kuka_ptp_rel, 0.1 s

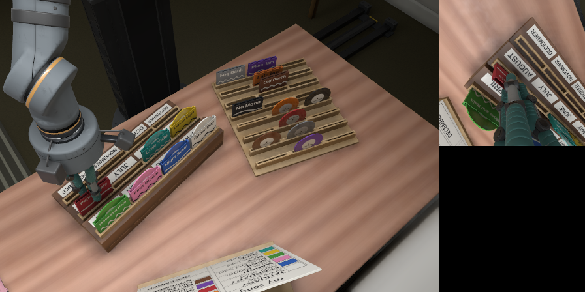R joints 21 27 62 76 -15 45 23, 514 -410 96, 1 -7 -100, -98 -18 0, 14. Torso joints 858. Base. Camera 922 -416 764, -43 33 -84, 61 79 0

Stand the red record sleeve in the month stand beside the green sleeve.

PTP_REL {A1 1.12, A2 -0.99, A3 1.03, A4 -1.73, A5 0.64, A6 1.78, A7 -1.51}
GRIP(10.3)
